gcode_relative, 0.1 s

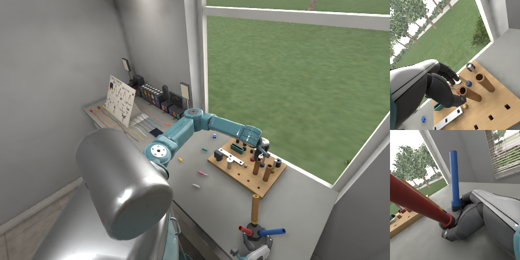R 459 156 17, -3 93 -37, 100 3 0, 60, tips 15 9 124, 24 85 126, 7 84 125. L 504 452 168, 0 0 -100, -64 -77 1, 41, tips 15 -19 124, 24 -75 126, 6 -75 126. Base. Camera 286 -167 863, -11 75 -65, 99 9 -6

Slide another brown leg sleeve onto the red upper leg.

T1 G91 G1 X0.0 Y0.0 Z0.0 A0.0 B0.0 C0.0 S45.0
T1 M100 (thumb) 0.5 1.9 -0.8
T1 M100 (index) -0.3 -1.0 -0.4
T1 M100 (middle) -0.4 -1.0 -0.5
T2 G91 G1 X0.0 Y0.1 Z-0.4 A0.0 B0.0 C0.0 S41.4
